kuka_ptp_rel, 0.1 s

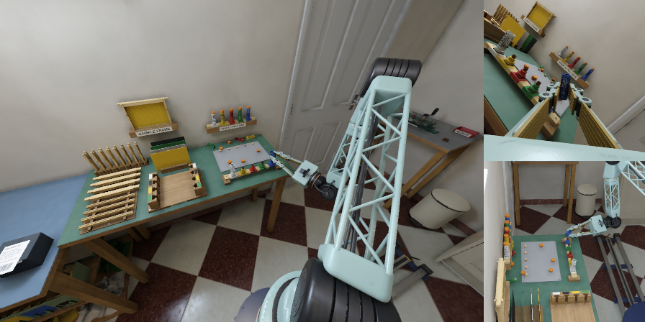R joints 50 62 133 109 95 132, 675 -281 101, 94 35 0, 29 -78 56, 23. Torso joints 161. Camera 58 179 710, 70 -28 -66, -37 -93 0

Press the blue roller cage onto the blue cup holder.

PTP_REL {A1 -0.08, A2 0.25, A3 -0.10, A4 0.00, A5 0.38, A6 8.35}
GRIP(12.3)
